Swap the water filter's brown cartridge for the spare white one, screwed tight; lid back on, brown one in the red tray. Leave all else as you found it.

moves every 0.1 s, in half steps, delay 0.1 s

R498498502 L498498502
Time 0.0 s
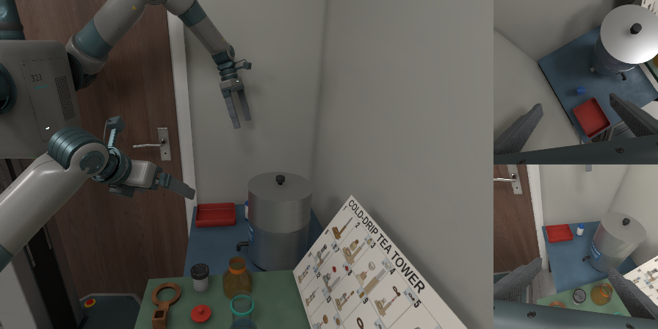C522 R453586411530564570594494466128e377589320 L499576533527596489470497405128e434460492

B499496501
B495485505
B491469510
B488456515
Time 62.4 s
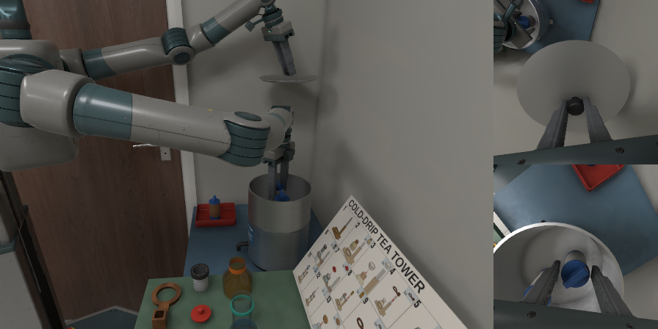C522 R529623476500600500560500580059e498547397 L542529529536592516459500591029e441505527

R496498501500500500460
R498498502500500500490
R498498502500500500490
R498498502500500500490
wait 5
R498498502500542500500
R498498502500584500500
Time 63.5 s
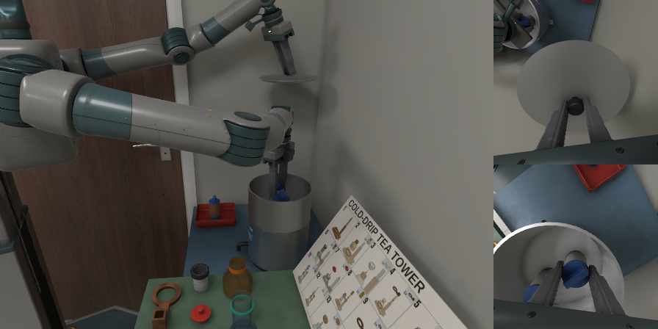C522 R529623476500600500560500580047e498547397 L542528529536592516459500591029e441505526

R498498502500618500500
R498498502500630500500
R498498502500636500500
R498498502500638500500
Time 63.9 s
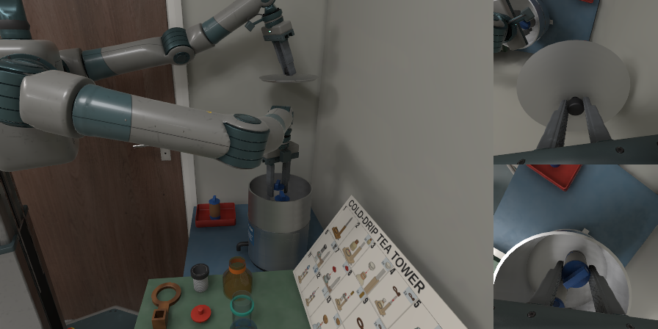C522 R529623476500600500591500541047e498549397 L542528529536592516459500591029e441505526

R498498502500638500500
R498498502500638500500
R500498502500638500500
R500498502500638500500
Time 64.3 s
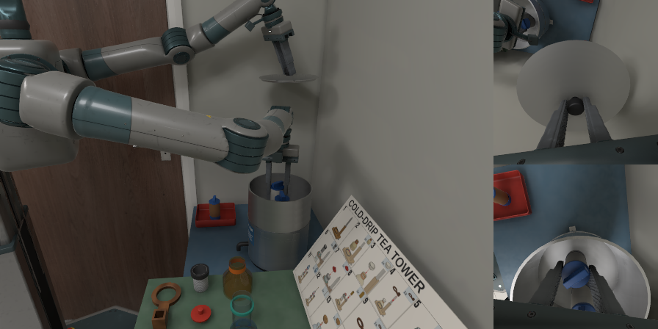C522 R528623476500600500595500468047e497551397 L542528529536592516459500591029e441505526

R500498502500638500500
R500498502500638500500
R500498502500638500500
R500498502500638500500
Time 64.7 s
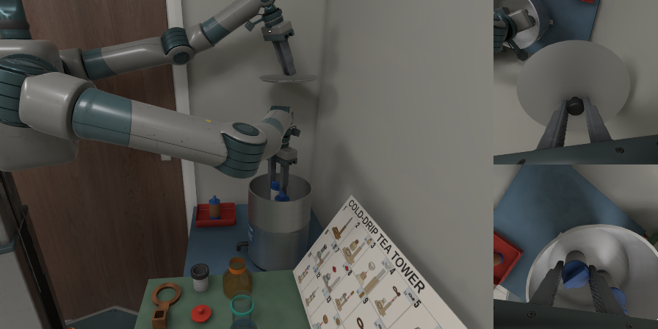C522 R528623476500600500548500413047e496554397 L542528529536592516459500591029e441505526

R500498502500638500500
R500498500500638500500
R500498500500638500500
R500498500500636500500
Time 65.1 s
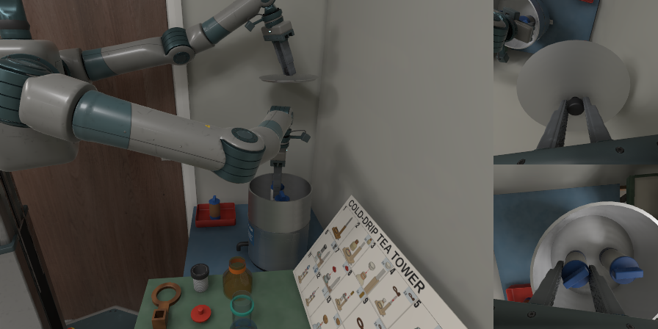C522 R528623476500600500476500403047e495557398 L542529529536592516459500591029e441505526

R500498500500628500500
R500498500500616500500
R500498500500596500500
R500498500500576500500
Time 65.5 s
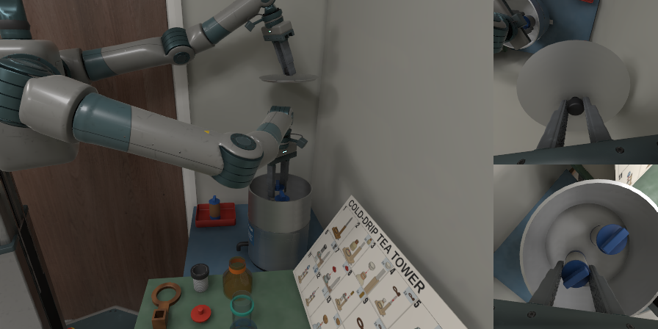C522 R528624477500600500420500441047e494560398 L542528529536592516459500591029e441505526

R500498500500556500500
R500498500500540500500
R500498500500528500500
hold
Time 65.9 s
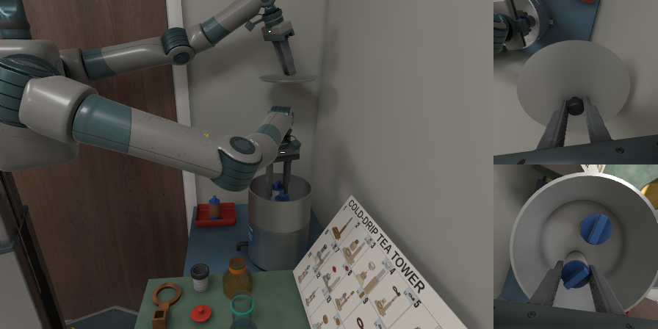C522 R528624476500600500405500469047e494561399 L542528529536592516459500591029e441505526

hold
hold
hold
R498498502500500500500
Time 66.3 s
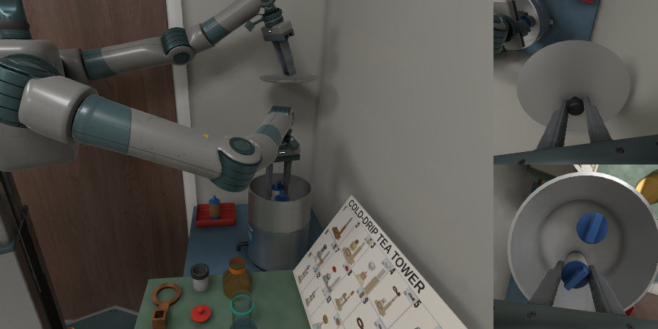C522 R528624476499600500403499474047e494562399 L542529529536592516459500591029e441505526

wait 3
R498498502500500500519
hold
hold
R496496499
R496490499500502498500
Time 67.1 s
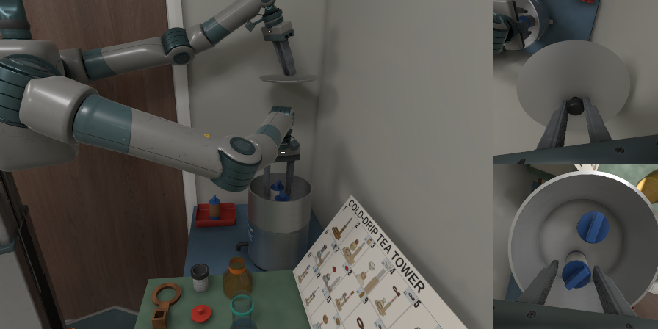C522 R529624477499600500403499474066e494562399 L542529529536592516459500591029e441505526

R496474497500506498500
R498450500 L494500499
R500416500500502498500 L498512498500502500500
R498390498500498498500 L503534494500506502500
